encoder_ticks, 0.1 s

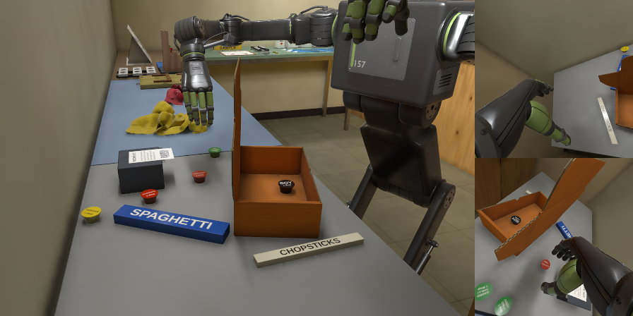R joints 80 65 -77 101 104 -69 -28, 458 -260 174, -11 -6 -99, 46 88 -11, 65, tips 14 7 124, 21 86 125, 4 87 125, -12 87 122, -27 89 109. L joints 110 49 -71 98 80 -97 46, 506 234 419, 0 0 -100, -100 0 0, 96, tips 15 12 123, 21 -106 124, 4 -106 125, -13 -107 122, -28 -104 102. Torso joints 439. Base. Camera 964 507 454, -57 -71 -41, -78 62 0
2957,2787,1177,3195,3230,1264,1728,65,14,7,124,21,86,125,4,87,125,-12,87,122,-27,89,109,3297,2604,1241,3160,2953,941,2575,96,15,12,123,21,-106,124,4,-106,125,-13,-107,122,-28,-104,102,439,0,0,2048

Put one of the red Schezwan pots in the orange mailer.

2909,2729,1152,3110,3260,1319,1557,65,14,7,124,21,86,125,4,87,125,-12,86,122,-27,89,109,3297,2605,1241,3160,2954,941,2575,96,15,12,123,21,-106,124,4,-106,125,-13,-107,122,-28,-104,102,439,0,0,2048
